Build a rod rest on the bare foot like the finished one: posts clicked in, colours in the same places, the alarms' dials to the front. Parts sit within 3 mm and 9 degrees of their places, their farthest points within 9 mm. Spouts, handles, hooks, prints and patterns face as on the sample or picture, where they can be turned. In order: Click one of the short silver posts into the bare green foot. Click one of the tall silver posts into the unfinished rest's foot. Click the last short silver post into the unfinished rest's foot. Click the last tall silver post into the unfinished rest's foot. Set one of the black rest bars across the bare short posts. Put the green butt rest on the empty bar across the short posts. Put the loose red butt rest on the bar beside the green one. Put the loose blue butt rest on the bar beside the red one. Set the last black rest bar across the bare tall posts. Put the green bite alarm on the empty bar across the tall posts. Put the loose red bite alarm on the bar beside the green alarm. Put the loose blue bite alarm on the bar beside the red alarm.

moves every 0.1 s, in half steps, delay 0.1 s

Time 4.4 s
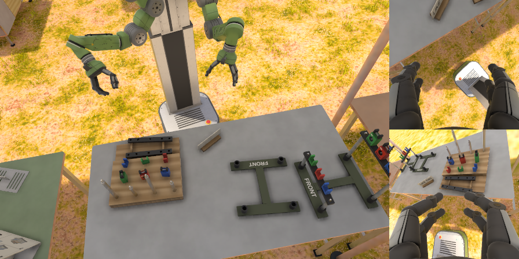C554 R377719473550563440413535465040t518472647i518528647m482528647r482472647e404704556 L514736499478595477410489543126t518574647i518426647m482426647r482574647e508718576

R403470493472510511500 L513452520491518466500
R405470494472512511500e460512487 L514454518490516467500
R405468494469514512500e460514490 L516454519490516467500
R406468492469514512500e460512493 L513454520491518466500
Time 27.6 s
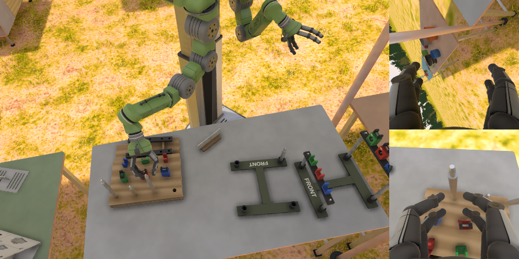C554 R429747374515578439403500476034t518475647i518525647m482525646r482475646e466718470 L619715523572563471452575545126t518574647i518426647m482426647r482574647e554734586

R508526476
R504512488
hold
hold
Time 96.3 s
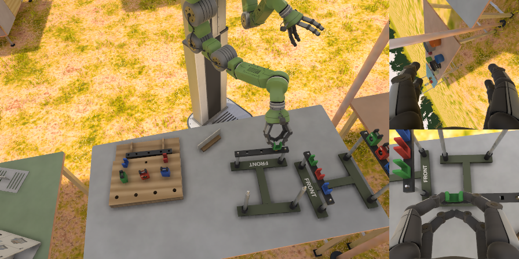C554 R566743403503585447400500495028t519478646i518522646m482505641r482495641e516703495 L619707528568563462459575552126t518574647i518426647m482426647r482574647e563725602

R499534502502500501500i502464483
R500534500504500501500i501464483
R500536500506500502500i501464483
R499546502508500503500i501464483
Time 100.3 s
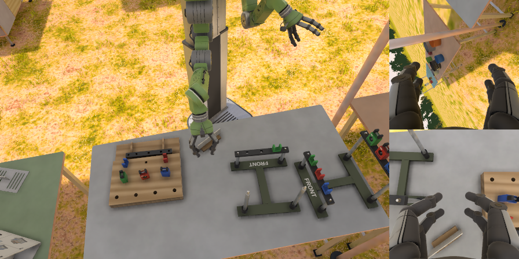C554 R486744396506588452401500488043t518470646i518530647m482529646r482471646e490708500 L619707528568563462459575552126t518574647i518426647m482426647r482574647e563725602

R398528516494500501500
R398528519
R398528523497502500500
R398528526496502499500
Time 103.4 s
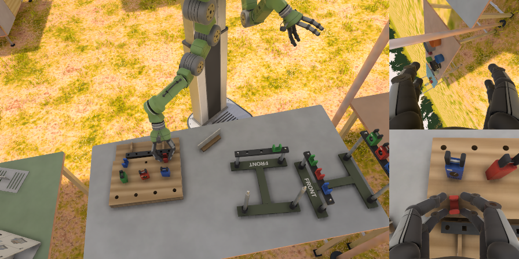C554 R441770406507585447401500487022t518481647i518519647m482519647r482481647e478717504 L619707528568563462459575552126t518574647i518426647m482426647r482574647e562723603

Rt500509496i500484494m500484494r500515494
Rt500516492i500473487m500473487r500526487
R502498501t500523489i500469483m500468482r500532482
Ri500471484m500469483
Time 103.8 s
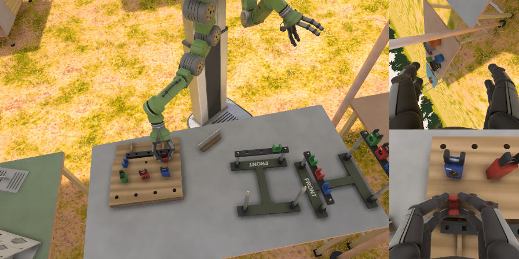C554 R441770406507585448401500487013t518484646i518514645m482514646r482485646e478717504 L619707528568563462459575552126t518574647i518426647m482426647r482574647e562724603

hold
Ri500471484r500531483
hold
R500494503
R500470503
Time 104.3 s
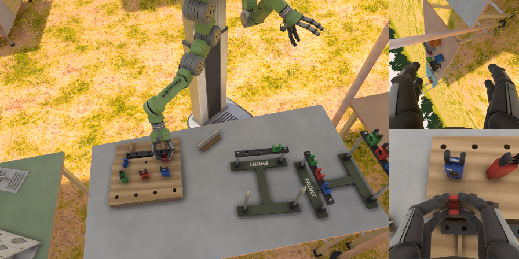C554 R441770406507585448401500487013t518485645i518514645m482514646r482485646e478717504 L619707528568563462459575552126t518574647i518426647m482426647r482574647e562723603

R503444502
R514430501500494500500
R533430500500486500500
R561432496500476500500
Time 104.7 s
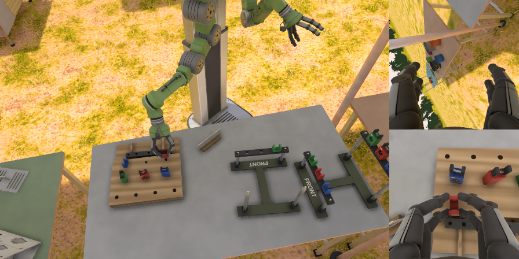C554 R443759406508585448401500484013t518485645i518514645m482514646r482485646e478714504 L619707528568563462459575552126t518574647i518426647m482426647r482574647e562723603

R584438495500470500500
R595446493500464500500
R596454495501462498500
R596460495500460497500
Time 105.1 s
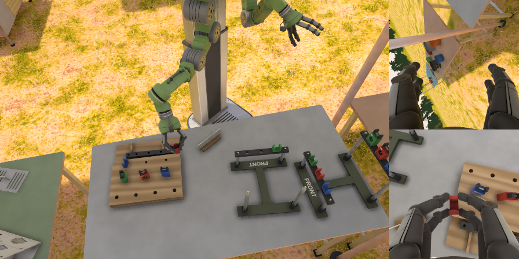C554 R460747405519585451407500463013t518485645i518514645m482514646r482485646e481709504 L619707528568563462459575552126t518574647i518426647m482426647r482574647e562723603

R594466495500460497500
R589472494500458500500
R586474495500458500500
R584478495500460497500
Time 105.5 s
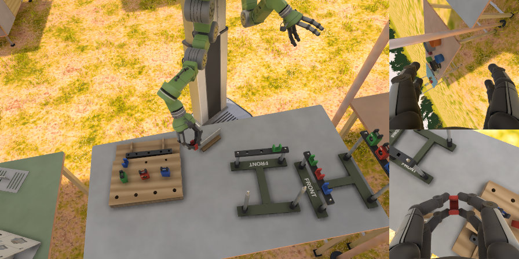C554 R477741404531585457419500441013t518485645i518514645m482514646r482485646e483706501 L619707528568563462459575552126t518574647i518426647m482426647r482574647e562723603

R584480495500460497500
R584482495501460498500
R584484495500460500500
R585486496498460499500
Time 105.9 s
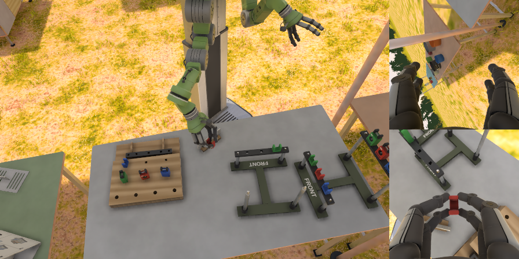C554 R498737402543585470443500418013t518485645i518514645m482514646r482485646e485703495 L619707528568563462459575552126t518574647i518426647m482426647r482574647e562723603

R588488496500460497500
R590490493501462498500
R593492492500462500500
R599494491498460499500
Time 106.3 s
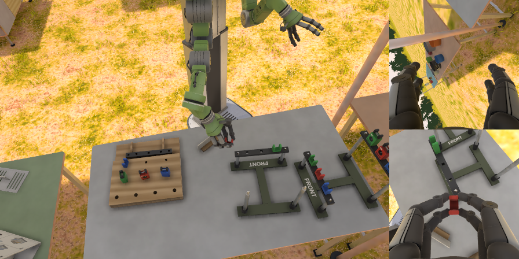C554 R517735401550585484468501405013t518485645i518514645m482514646r482485646e489699487 L619707528568563462459575552126t518574647i518426647m482426647r482574647e562723603

R604496491498462499500
R607500490500464500500
R603506489500470500500
R584510491498478499500
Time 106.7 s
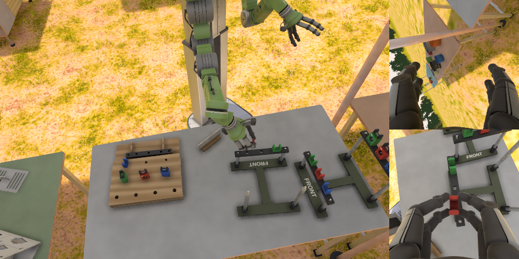C554 R539735399553585498496501400013t518485645i518514645m482514646r482485646e496695477 L619707528568563462459575552126t518574647i518426647m482426647r482574647e562724603

R559512494498486499500
R528508499
R506502502498498499500
hold
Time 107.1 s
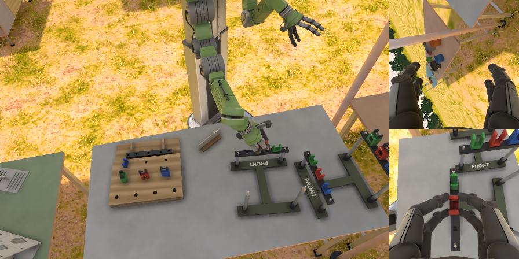C554 R550738397553585503505501400013t518485645i518514645m482514646r482485646e502694471 L619707528568563462459575552126t518574647i518426647m482426647r482574647e562723603

hold
hold
hold
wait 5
R502504501502500501500
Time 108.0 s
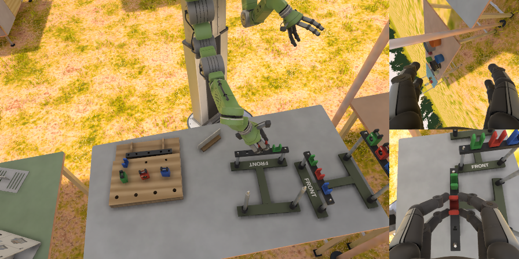C554 R550738397553585503505500400013t518485645i518514645m482514646r482485646e502694471 L619707528568563462459575552126t518574647i518426647m482426647r482574647e562723603

R503508500
R502510501500500503500
R500512503
R499514504
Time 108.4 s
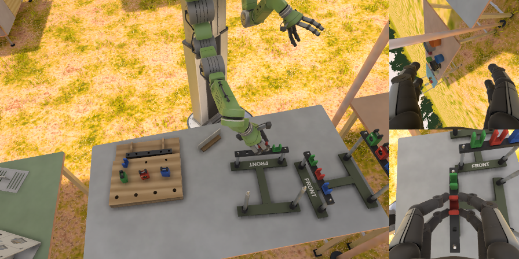C554 R550739397552585504505501400013t518485645i518514645m482514646r482485646e502694470 L619707528568563462459575552126t518574647i518426647m482426647r482574647e562723603

R499516504
R499510502
hold
hold
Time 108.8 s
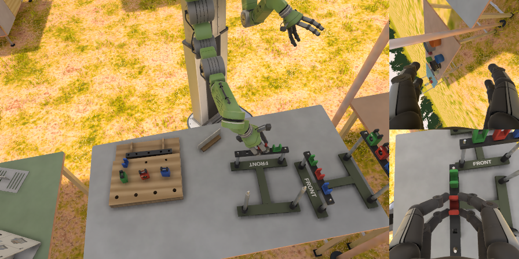C554 R550742397552585504505501400013t518485645i518514645m482514646r482485646e502696470 L619707528568563462459575552126t518574647i518426647m482426647r482574647e562723603

hold
R500514503
R500530503
R500540503502500501500
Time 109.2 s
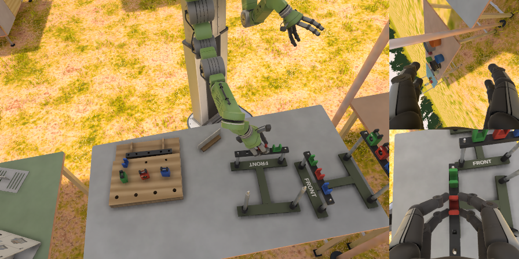C554 R550744397552585504505501400013t518485645i518514645m482514646r482485646e502696470 L619707528568563462459575552126t518574647i518426647m482426647r482574647e562723603

R500538500503500502500
R499532504
hold
hold
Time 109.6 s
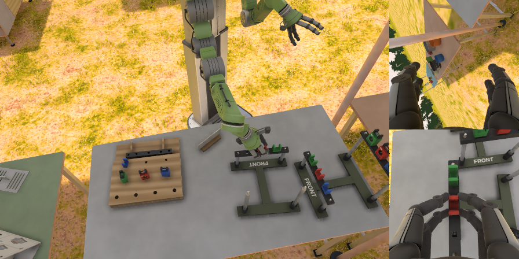C554 R550747397552585503505501400012t519485645i518514645m482514645r482486645e503697469 L619707529568563462459575551126t518574647i518426647m482426647r482574647e562723603

hold
R499516502t500516493i500477489m500476489r500524489
R499504504502500501500t500506498i500492497m500491497r500509497
R500502503500500500500t500499500i500500501m500500501r500499500
